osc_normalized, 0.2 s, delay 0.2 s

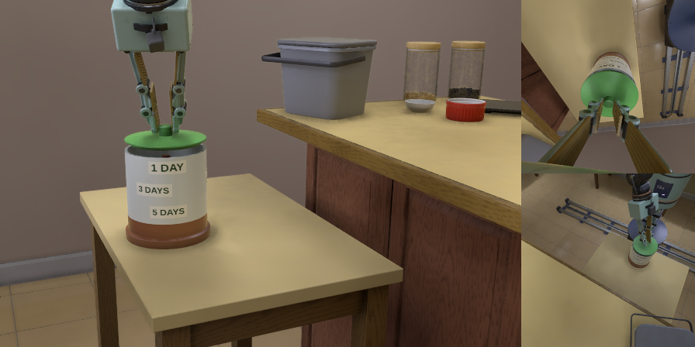R 655 83 228, 18 42 -89, -92 39 -1, 25. Camera 348 -1030 437, 40 88 -27, 91 -41 1

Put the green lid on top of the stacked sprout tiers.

[-0.006, 0.004, -0.058, 0.000, 0.000, 0.000, 1.00]
